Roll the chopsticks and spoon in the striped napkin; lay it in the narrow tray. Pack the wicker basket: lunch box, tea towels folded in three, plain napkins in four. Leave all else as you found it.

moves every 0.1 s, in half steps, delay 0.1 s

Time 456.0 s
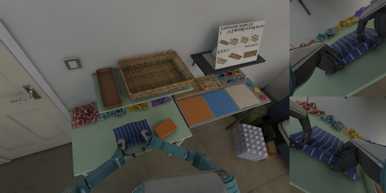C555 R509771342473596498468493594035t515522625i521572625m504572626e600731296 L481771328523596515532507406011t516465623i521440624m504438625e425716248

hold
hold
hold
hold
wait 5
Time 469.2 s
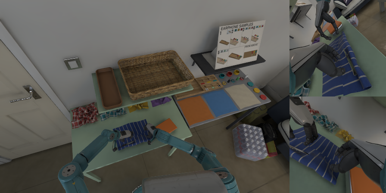C555 R520761350478598500468493594035t515522624i521572625m504572625e606727301 L483768340503600502414503449037t515479624i521427625m504427625e427695271

L500522500
L500518500
L500512500
hold
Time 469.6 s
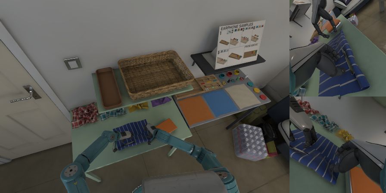C555 R520761350478598500468493594035t515522624i521572625m504572625e606727301 L483772340503600502414504449038t515479624i521427625m504427625e429698271

L500506500
R500502502 Lt500498500i500502500m500502500
Lt500496500m500501500
Lt501488498i499507499m500503499
Lt502481496i499512497m500506498
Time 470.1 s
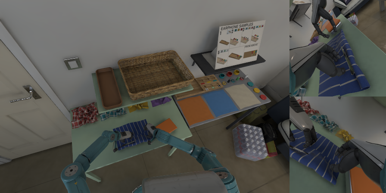C555 R520761351478598500468493594035t515522624i521572625m504572625e606727301 L483772340503600502414503448035t515478624i521428625m504428625e429698271

Lt502480495i499513497m501507498
Lt501485496i500510498m501507499
Lt500494499i500505500
Lt499502502i500500501m500502501
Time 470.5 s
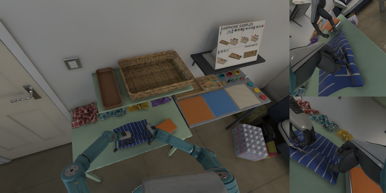C555 R520761351478598500468493594035t515522624i521572625m504572625e606727301 L483772340503600502414503449004t517458619i520442622m505436623e429698271

Lt499504502m500501501
Lt499505502m500501501
Lm500502501
Lt500504502i501498501
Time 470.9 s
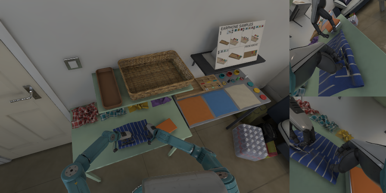C555 R520761351478598500468493594035t515522624i521572625m504572625e606727301 L483772340503600502414504449007t516462622i520442623m505438624e429698271

Lt500498500i500501500m500502500
Lt501492498i500505499m500503499
Lt502485495i500510497m500506498
Lt502485494i500511496m500506498
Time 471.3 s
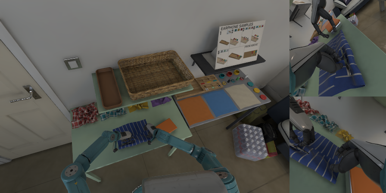C555 R520761351478598500468493594035t515522624i521572625m504572625e606727301 L483772340503600502414504449002t516459621i521444623m505440624e429698271

Lt502485494i499511496m500506498
hold
Lt502484493i499512496m500504499
Li500513495m500505499
R500500500 Lt502483493
Li499514495m500505498
Lt502482492m500505498
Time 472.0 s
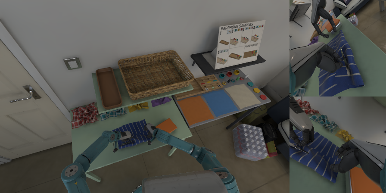C555 R520761351478598500468493594035t515522624i521572625m504572625e606727301 L483772340503600502414504449000t516458622i521444624m504445624e429698271

hold
Lt502481492i500515494m500505498
Lm500505498
hold
Lt502480491m500506498
hold
Li499515494
L500502498
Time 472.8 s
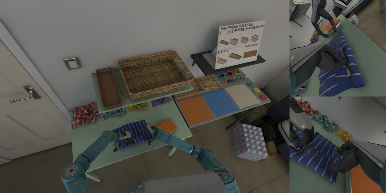C555 R520761351478598500468493594035t515522624i521572625m504572625e606727301 L483772340503600502414504449000t516458623i521445625m504447624e429698271

L500498498t502479491
L500492498i497515494m501505498e496488502
L500486498
L500484498i498516493
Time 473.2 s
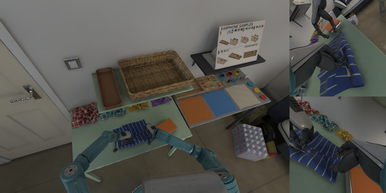C555 R520761351478598500468493594035t515522624i521572625m504572625e606727301 L483771340503600502414503449000t515457623i521445625m504448624e428697271

L500484498t504479491i500517493
L500482498
L502484498m500506497
L502486498i499518492
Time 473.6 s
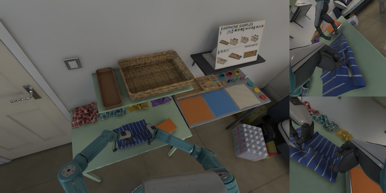C555 R520761351478598500468493594035t515522624i521572625m504572625e606726301 L483767339503600502414503449000t515457623i521444625m504448624e427695271

L502490500t503479490
L500494500
hold
hold
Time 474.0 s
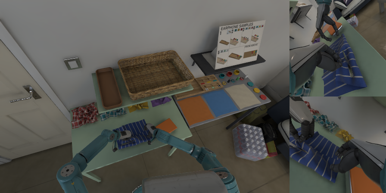C555 R520761351478598500468493594035t515522624i521572625m504572625e606726301 L483766339503600502414503449000t514457623i520444625m503448624e426694270

hold
L502496498
L502490494
L504486490
L504484486
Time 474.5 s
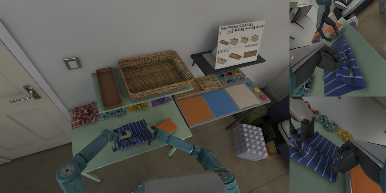C555 R520761351478598500468493594035t515522624i521572625m504572625e606726301 L483765339503600502414503449000t514457623i520444625m503448624e425693270

L506486486
L506490486
L506494484
L506496482
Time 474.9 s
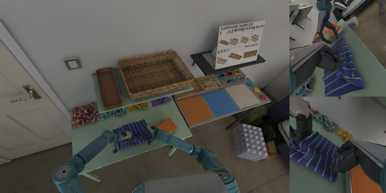C555 R520761351478598500468493594035t515522624i521572625m504572625e606726301 L484762336503600502414504448000t514457623i520444625m503448624e423691269

L506496480
L506498480
L508498482e492490496
L508498482
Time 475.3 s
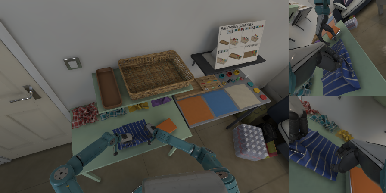C555 R520761351478598500468493594035t515522624i521572625m504572625e606726301 L485761332503600502414503449000t514457623i520444625m503448624e421690267

L506498486
L504500490
L502500494
hold
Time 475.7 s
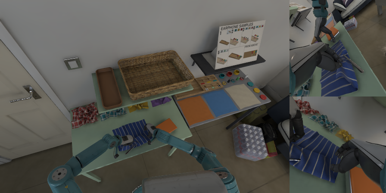C555 R520761351478598500468493594035t515522624i521572625m504572625e606727301 L487761329503600502414503449000t514457623i520444625m503448624e420689266

hold
hold
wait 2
R498500502500498500500t500498500i500502500m500502500 L502502496
R496498504500494498500t500496500i500503500m500504500 L504502492
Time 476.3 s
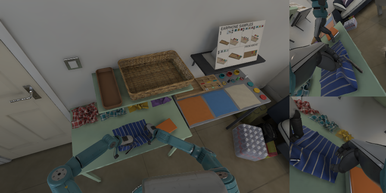C555 R520761351478598500468493594035t515522624i521572625m504572625e606726301 L487761328503600502414503449000t514457623i520444625m503448624e420689266

R492498506502490498500 L504502488
R490498508502486498500t500497500i500502500 L506500486
R490498508500484498500t500497500i500503500m500502500 L508502484
R490496510500484498500m500502500e499482522 L508502482
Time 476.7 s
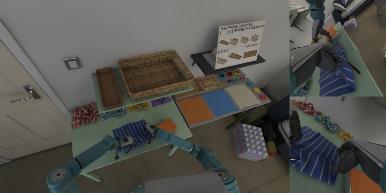C555 R518761352479598499461493592042t515518624i521575625m504576625e606725303 L488761326503600502414503449000t514457623i520444625m503448624e419689265

R488498510502482496500t500497500i500503500m500503500 L508502482
R488498510502482496500 L508502482
R488498510502482498500t500497500i500503500m500503500 L508502480
R488498510502484498500 L508502482
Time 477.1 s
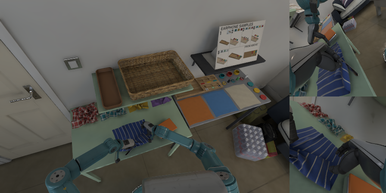C555 R516760354482598497449493586048t515515624i521579625m504579625e605722307 L489761322503600502414503449000t514457623i520444625m503448624e418689264

R490498510502486498500t500497500i500503500m500503500 L508502484
R490498508502488498500 L506502486
R494498506502490498500t500496500i500503500m500503500 L504502490
R496498502500492500500 L502502492
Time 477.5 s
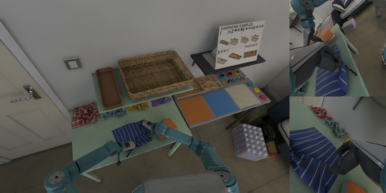C555 R514760356484599497440493580054t515512624i521582625m504582625e604720310 L491762319503600502414504449000t514457623i520444625m503448624e417690263

R498500502500496500500i500502500m500502500
hold
hold
hold
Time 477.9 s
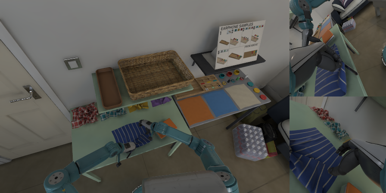C555 R513760356485599497437493578060t515509624i521584625m504584625e603719311 L491762318503600502414503449000t514457623i520444625m503448624e417690262

hold
R498502496502498500500t500503500i500498500m500499500
R498502492502494498500t501508500i500495500m500498500
R498504490504490498500t500504500i500496500m500496500
R498506488506488498500t500507500i500496500
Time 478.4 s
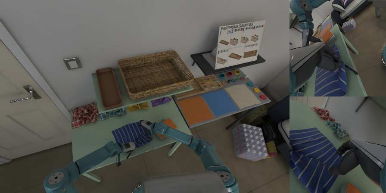C555 R513760356485599497436492576056t515512624i521582625m504583625e603719310 L491762318503600502414503449000t514457623i520444625m503448624e417690262

R498506484506488496500t500501500
R498506482506486496500t500503500i500495500m500495500
R498508480506484498500t500502500m500495500
R498508480506484498500t500505500m500498500
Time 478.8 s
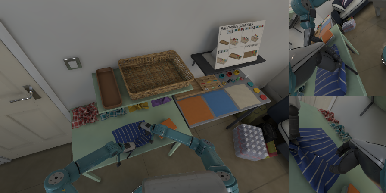C555 R513761353488599501429491570047t515517624i521578625m504579625e604719310 L491762318503600502414503449000t514457623i520444625m503448624e417690262

R496508480508486498500t500501500m500498500
R496510480508486498500t500503500i500495500m500495500
R496512484506488498500t500503500
R496510488504490498500t500504500i500495500m500495500
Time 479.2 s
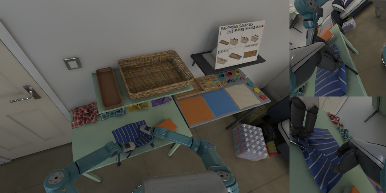C555 R512763349489599505421488561040t515520624i521574625m504575625e606719309 L491762318503600502414503449000t514457623i520444625m503448624e417690262

R496510492502494500500t500504500i500497500m500496500
R496512496502496500500t500501500i501500500m500499500
R498516498t500506499i500496499m500498499
R500518498t500501500i500499500m500499500
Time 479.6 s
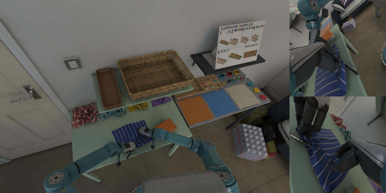C555 R511766347490599507418488556031t516524624i521569625m504569625e606720309 L491762318503600502414503449000t514457623i520444625m503448624e417690262

R500520500t500502500i500498500
R500522500t500507498i500495499m500497499
R500520500t500501500i500499500m500499500
R500516500m500498501
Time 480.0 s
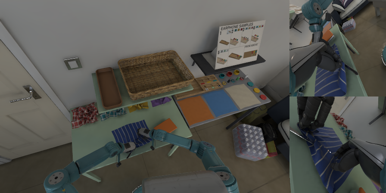C555 R511770347490599507418488556025t516527624i521566625m504568625e605721308 L491762318503600502414503449000t514457623i520444625m503448624e417690262

R498510500t500500501i500501500m500500501
R498508502t500508499i500494499m500497499
R496508502502500500500t502517495i499488497m500494497
R496508502502500502500t502522492i499485495m500492497
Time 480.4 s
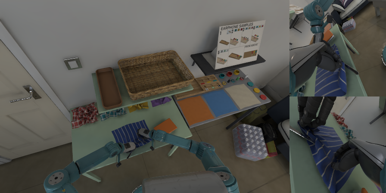C555 R511771347490599507418488556020t515530623i521564624m504566625e605722307 L491762318503600502414503449000t514457623i520444625m503448624e417690262

R498506502t502517494i499488496m500493498
R498502504502500504500m500495499
Rt501511496i500491497m500497499
R498500502502500502500t501512496i500490497m500497500 L500500500
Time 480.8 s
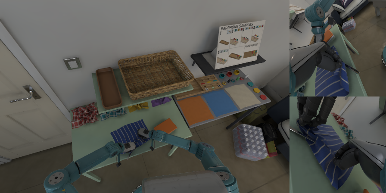C555 R510772347488599508418486556000t516544620i520556623m504558622e604722307 L491762318503600502414503449000t514457623i520444625m503448624e417690262

R496500502502500502500t501512495i500488496m500497500
R496500502502500504500t502513495m500497500
R496500502i499487495m500497499
R498502502t503511495i499488495m500497499
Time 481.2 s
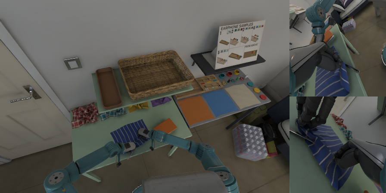C555 R509772348486599509419483556000t514547619i521555623m504554622e604723306 L491762318503600502414503449000t514457623i520444625m503448624e417690262

R498500502t503511495i499488495m501496499
hold
hold
Rt504512495i499488495m500497499
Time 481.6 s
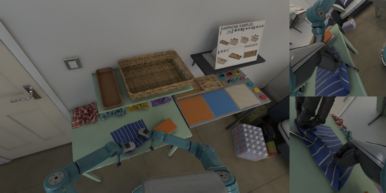C555 R509772348486598510419483556000t514548620i521554623m505552622e604723306 L491762318503600502414503449000t514457623i520444625m503448624e417690262

R502496498500502500500
R504488496500504500500i498488495
R506480494500506500500t504511495m500496499
R508478492500508500500i498488495
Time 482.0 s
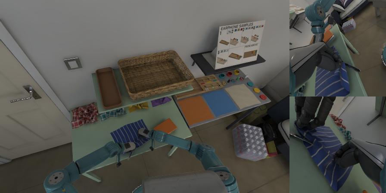C555 R509771348486598510420483557000t514549619i521553624m504553623e604723306 L491762318503600502414503449000t514457623i520444625m503448624e417690262

R510480494500508500500
R508482496t504512495i499487495
R504490498500502500500t502493505i500500502m500499502
Ri500499502
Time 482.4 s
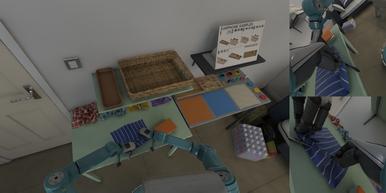C555 R511766346486598510422482561000t513549620i521553624m504553624e606723305 L491762318503600502414503449000t514457623i520444625m503448624e417690262

Rt502495503i501497500m500498501
Rt502505499i499491497m500497499
Rt501502500i500495498m500498499
hold
hold
